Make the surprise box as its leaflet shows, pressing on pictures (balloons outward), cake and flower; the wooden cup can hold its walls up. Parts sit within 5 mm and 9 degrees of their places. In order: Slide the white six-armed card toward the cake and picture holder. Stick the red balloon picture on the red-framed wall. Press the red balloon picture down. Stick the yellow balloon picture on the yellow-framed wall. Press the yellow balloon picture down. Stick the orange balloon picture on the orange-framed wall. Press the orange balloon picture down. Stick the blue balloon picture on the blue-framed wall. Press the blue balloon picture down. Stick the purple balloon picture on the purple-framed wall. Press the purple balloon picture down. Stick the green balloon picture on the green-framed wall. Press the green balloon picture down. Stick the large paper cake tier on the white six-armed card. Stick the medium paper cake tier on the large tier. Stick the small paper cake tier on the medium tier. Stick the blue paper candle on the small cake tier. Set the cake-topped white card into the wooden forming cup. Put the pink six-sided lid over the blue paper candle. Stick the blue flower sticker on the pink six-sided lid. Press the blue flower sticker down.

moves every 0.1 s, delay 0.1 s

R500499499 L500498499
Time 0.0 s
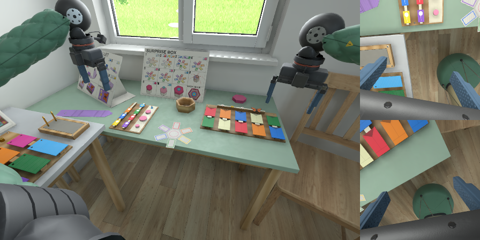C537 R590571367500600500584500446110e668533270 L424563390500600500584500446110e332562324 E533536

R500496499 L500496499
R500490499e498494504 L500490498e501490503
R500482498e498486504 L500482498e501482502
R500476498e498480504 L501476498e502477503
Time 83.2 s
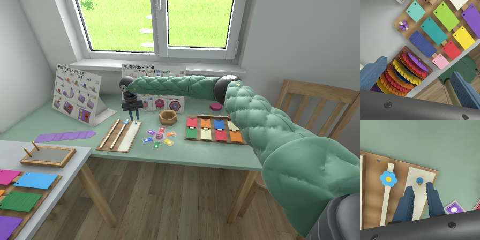C537 R435644444500600500592500539022e550569393 L324562248500600500590500543110e332562135 E475537

R500511499
R501509499
R502505500
R502502500
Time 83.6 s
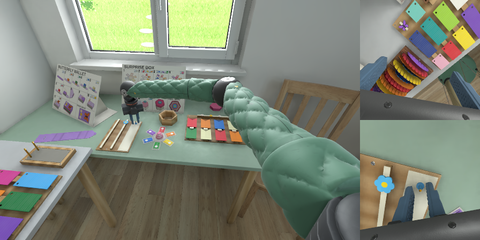C537 R435650444500600500592500539022e549571392 L324563248500600500590500543110e332562134 E475537

hold
hold
R501498500500500500485
hold
hold
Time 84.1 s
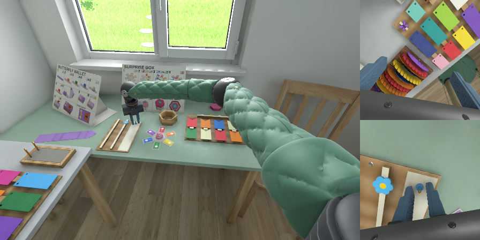C537 R435650444500600500592500539022e549572392 L324562248500600500590500543110e332562134 E475537

hold
R501495499500500500497
R501489499
R503483498
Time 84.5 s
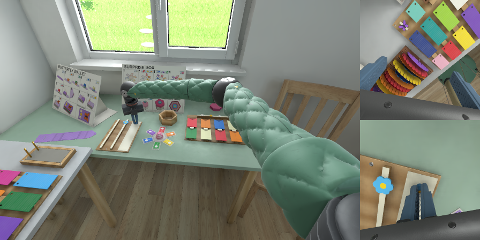C537 R435650444500600500592500539005e549571392 L324562248500600500590500543110e332562134 E475537

R508478494500500500507
R517480488
R528486481
R536491475
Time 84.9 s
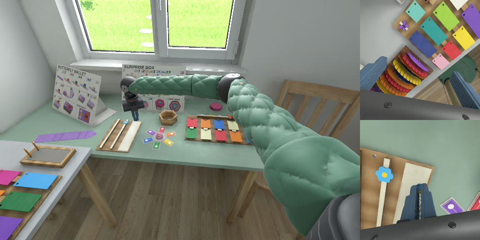C537 R439642442500600501592499539005e555567393 L324563248500600500590500543110e332562134 E475537

R540493472
R541494471
R542495470
R540496470
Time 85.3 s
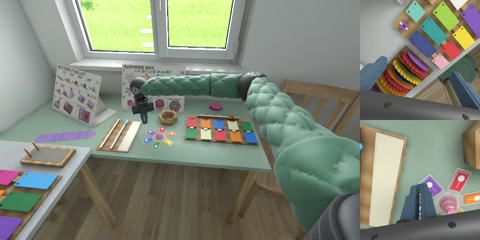C537 R455639431500600501592499539005e574566392 L324562248500600500590500543110e332562134 E475537

R538496473
R531497478499500500500
R520497486
R512498492
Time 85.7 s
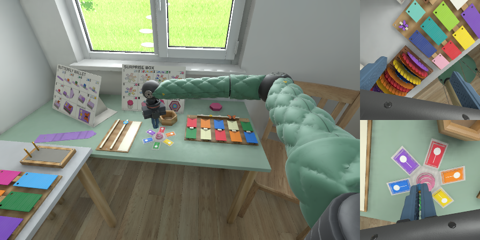C537 R470638419500600501592500539005e592565389 L324562248500600500590500543110e332562135 E475537

hold
hold
hold
hold
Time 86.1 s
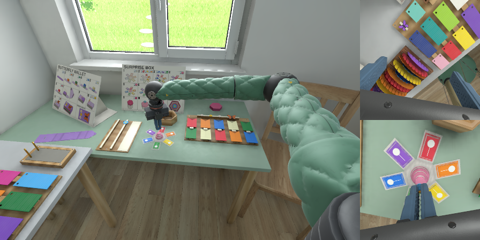C537 R473638418500600500592500539005e595565388 L324563248500600500590500543110e332562135 E475537

R501503499
R501507499e496503501
R501510500e493503502
R501509501
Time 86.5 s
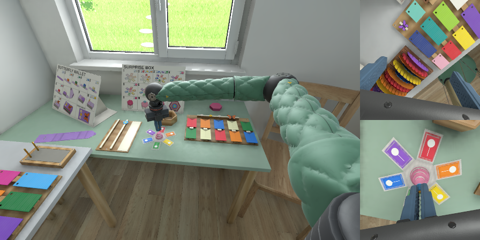C537 R473640417500600500592500539005e594565388 L324562248500600500590500543110e332562135 E475537

R501507500
R501505500
R501505499
R502504499
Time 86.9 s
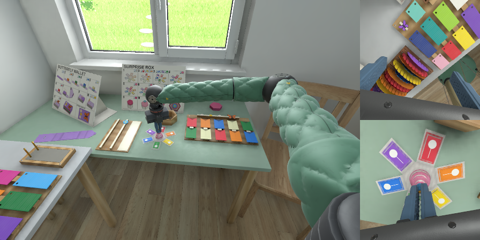C537 R473643418500600500592500539005e594566388 L324562248500600500590500543110e331562135 E475537

hold
hold
hold
hold
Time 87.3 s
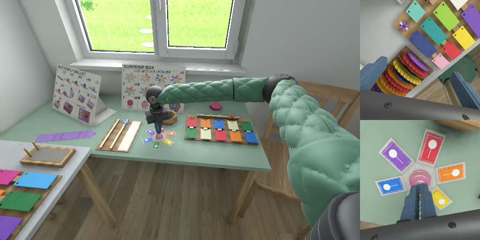C537 R473643418500600500592500539005e594566388 L324562248500600500590500543110e331562135 E475537

R501500499500500500527
hold
hold
hold
hold
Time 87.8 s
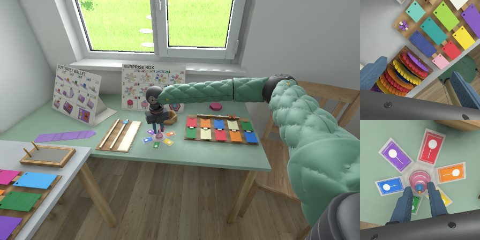C537 R473644418500600500592500539032e594566388 L324562248500600500590500543110e331562135 E475537

hold
R501499500
R501502500
R501505499
R501506499
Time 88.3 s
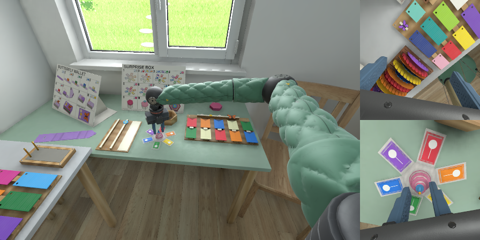C537 R473645418500600500592500539032e594567388 L324562248500600500590500543110e332562135 E475537

R501505500
R501503500
hold
hold
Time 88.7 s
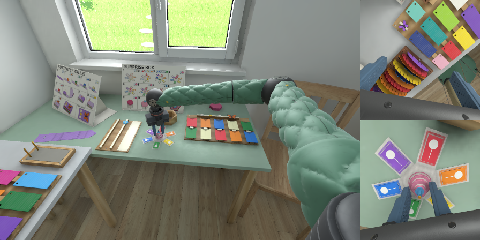C537 R473647418500600500592500539032e593568388 L324562248500600500590500543110e332562135 E475537

R501498499500500500482
hold
R501499500
hold
hold
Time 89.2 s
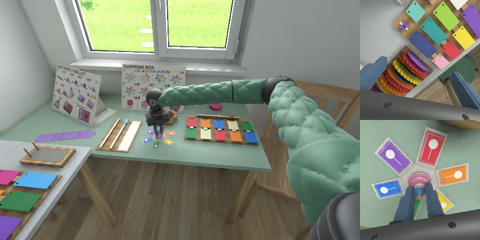C537 R473647418500600500592500539019e593568388 L324562248500600500590500543110e332562135 E475537

hold
R501495499
R501488499
R501479500
R502471500
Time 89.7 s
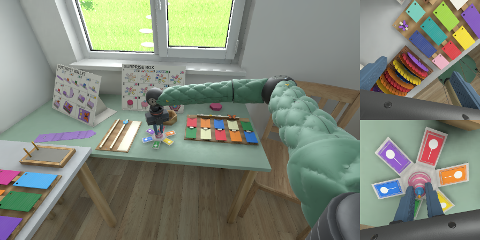C537 R473645417500600500592500539019e594567388 L324562248500600500590500543110e331562135 E475537

R503466504
R504467511
R506475519
R508486529
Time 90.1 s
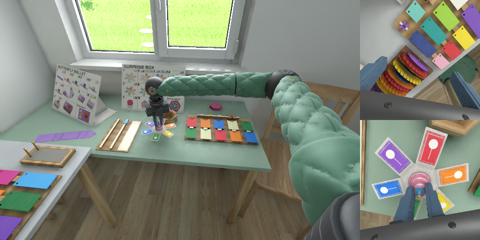C537 R474632420500600500592500539019e595562388 L324562248500600500590500543110e332562135 E475537

R510494535500499500500e494495502
R511497537
R511499537501499500500
R511502538
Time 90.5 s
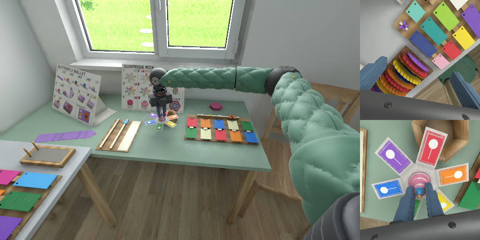C537 R477628434500600500592500540019e594559388 L324562248500600500590500543110e331562135 E475537

R511505538500499500500
R510507535
R508507527501499500500
R506505518
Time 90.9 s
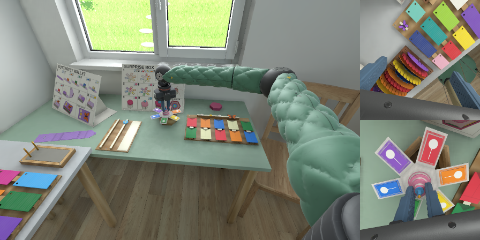C537 R481631451500600499591500541019e591560389 L324562248500600500590500543110e331562135 E475537

R504502509
hold
hold
R501499500
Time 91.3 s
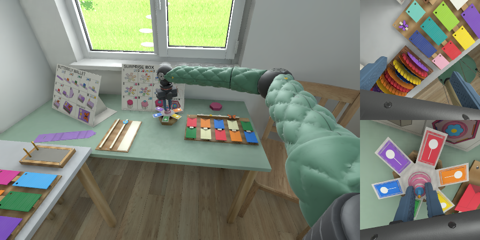C537 R483632456500600500591500542019e589561389 L324562248500600500590500543110e332562134 E475537

hold
hold
R501500499500500501500
R501502499
R502504499
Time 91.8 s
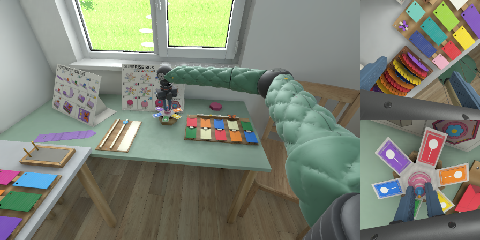C537 R482633456500600500591500542019e590562389 L324562248500600500590500543110e332562134 E475537

R502506500
R501508500
R501509499
R501510499
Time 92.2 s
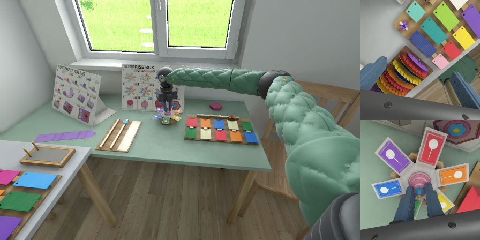C537 R483636456500600500591500542019e589563389 L324562248500600500590500543110e332562135 E475537

R501511499
R501513499
R501513500
R501513500
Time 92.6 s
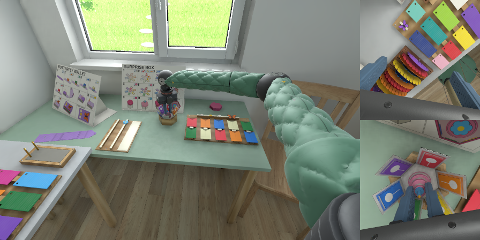C537 R483640456500600500591500542019e589565389 L324562248500600500590500543110e331562135 E475537

R501510499
R501508499
R501506499
R501503499
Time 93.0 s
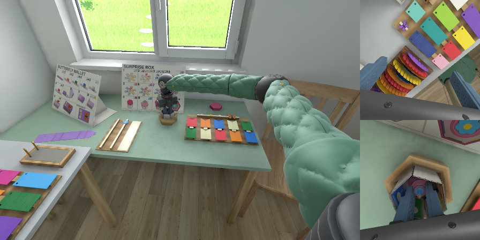C537 R483645456500600500591500542019e588567389 L324562248500600500590500543110e331562135 E475537

R501501500
R501501500
hold
hold
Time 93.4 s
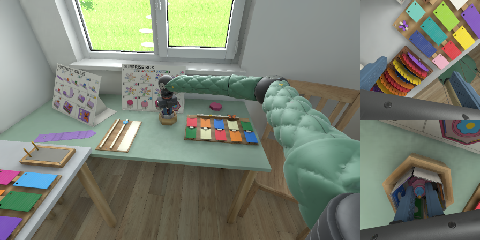C537 R483646456500600500591500542019e588568389 L324562248500600500590500543110e332562135 E475537

hold
R501501500500500500510
R501500499500500500506
hold
R501499500
R501496500
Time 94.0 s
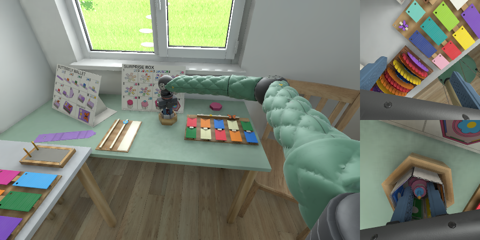C537 R483646456500600500591500542025e588568389 L324562248500600500590500543110e331562135 E475537

R501484499
R502470500
R507458502500502500500e501483501
R515455505500505500540e507480499
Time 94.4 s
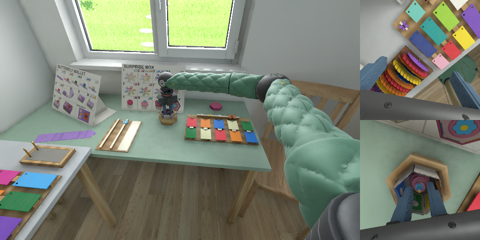C537 R483640456500600500591500542025e589565389 L324562248500600500590500543110e332562134 E475537

R528466512501510501540
R540482518502515501540
R547494521504518501540
R550498522506519501540
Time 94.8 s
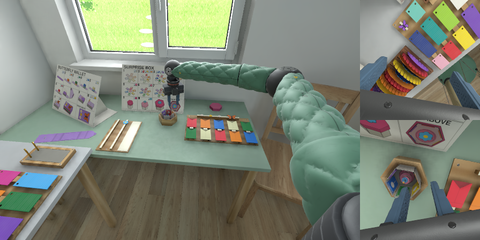C537 R494627461499600502596500528048e598559387 L324563248500600500590500543110e332562135 E475537

R551499522507519501526
R550498522508519500500
R551499523508520500500e519498492
R551499522508520499500
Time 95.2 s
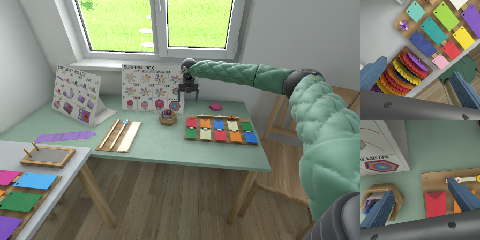C537 R515626471500599512600500499092e611559382 L324562248500600500590500543110e331562134 E475537

R551499522507519499500
R552500523506519498500
R551499523505520498500
R551500523504520499500
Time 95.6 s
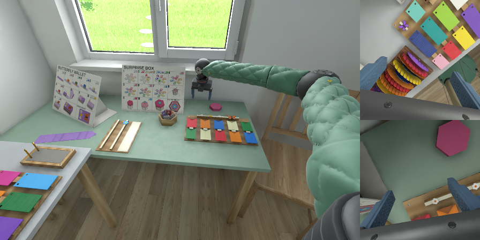C537 R537627481507597521595500470092e619559378 L323563248500600500590500543110e331562134 E475537

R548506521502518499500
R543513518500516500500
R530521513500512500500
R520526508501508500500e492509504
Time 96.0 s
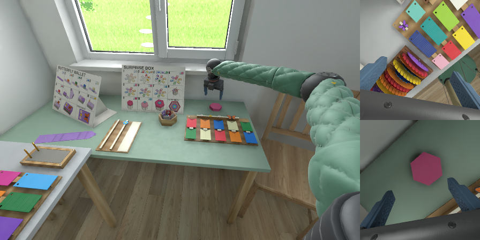C537 R557630491514597521583500445092e621560376 L323563248500600500590500543110e331562134 E475537

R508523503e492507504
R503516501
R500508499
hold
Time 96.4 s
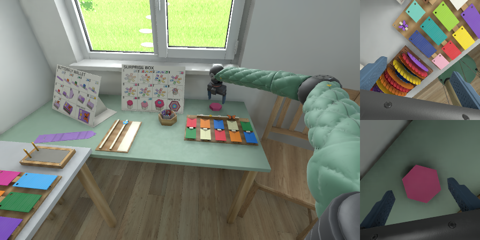C537 R563640493515597521579501439092e620563377 L323563248500600500590500543110e331562134 E475537

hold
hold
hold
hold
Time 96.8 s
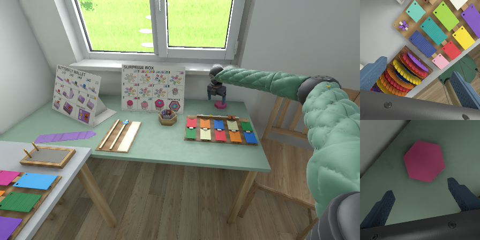C537 R562641493515597521579501439092e620563377 L323563248500600500590500543110e331562134 E475537

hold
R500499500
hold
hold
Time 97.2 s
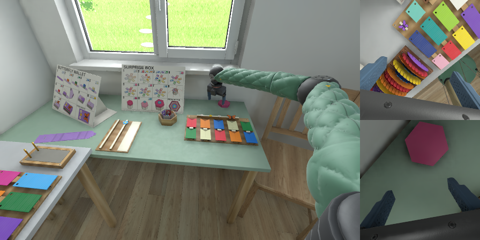C537 R562641494515597521579501439092e620563377 L323563248500600500590500543110e331562134 E475537

hold
R504499500503499497500
R509500502507498494500
R515501504509497493500
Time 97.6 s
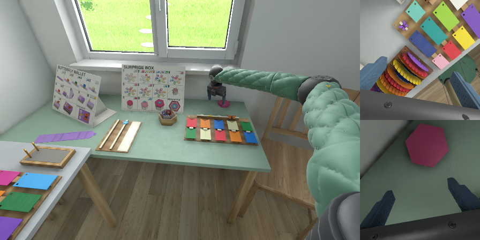C537 R563641494518595524580500440092e620563377 L323563248500600500590500543110e331562134 E475537

R520502505508497494500
R522503506506496496500
R521503507504496497500
R517502505502497498500
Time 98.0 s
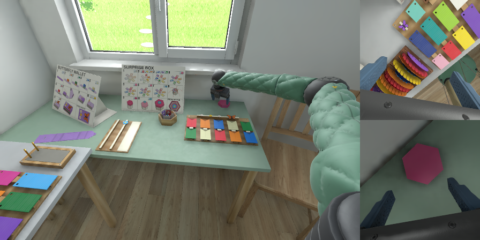C537 R571643497524591535583500444092e625563374 L323563248500600500590500543110e331562134 E475537

R511501503501498500500
hold
hold
R500498499
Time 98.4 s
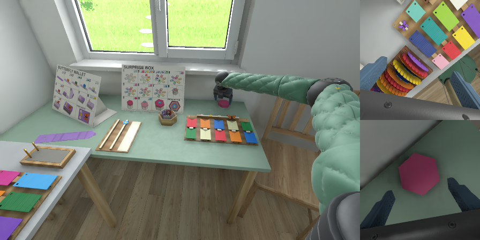C537 R575644498523590537584500446092e627564373 L323563248500600500590500543110e331562134 E475537

hold
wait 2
R503504502
R506509506
R507513509
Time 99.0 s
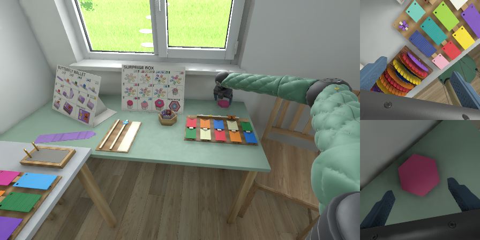C537 R576646500523590537584500446092e626565374 L323563248500600500590500543110e331562134 E475537

R507513510
R506511508
R505508506
R503504503
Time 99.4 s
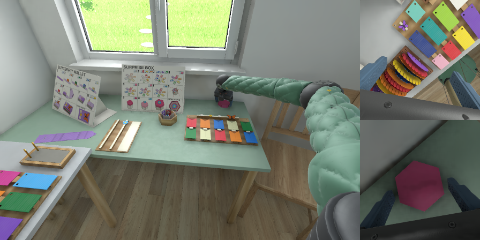C537 R579651503523590537584500446092e623567375 L323563248500600500590500543110e331562134 E475537

R502501501
hold
hold
R501498499500500500477
hold
